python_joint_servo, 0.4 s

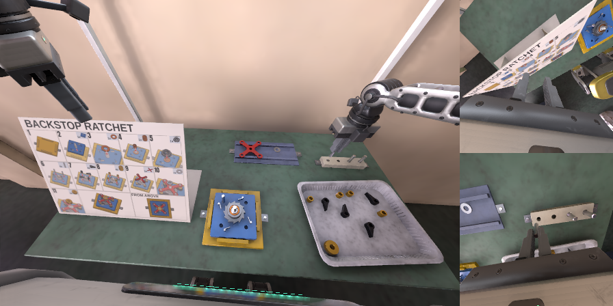R joints 93 52 -111 79 -84 72 21, 503 -348 95, 0 0 -100, 8 -100 0, 9. L joints 137 69 -113 117 114 -102 0, 345 304 331, 0 0 -100, -73 -68 0, 30. Torso joints 472. Base. Head 4 50. Camera 117 5 501, 64 4 -77, 7 -100 0
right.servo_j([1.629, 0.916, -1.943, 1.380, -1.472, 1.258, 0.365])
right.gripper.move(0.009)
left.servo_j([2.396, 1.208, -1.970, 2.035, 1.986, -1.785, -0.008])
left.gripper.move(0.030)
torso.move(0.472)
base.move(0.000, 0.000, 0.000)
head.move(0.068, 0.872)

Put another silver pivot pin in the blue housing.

right.servo_j([1.754, 0.939, -1.950, 1.699, -1.491, 1.332, 0.653])
right.gripper.move(0.000)
left.servo_j([2.395, 1.209, -1.970, 2.036, 1.985, -1.784, -0.008])
head.move(0.065, 0.872)
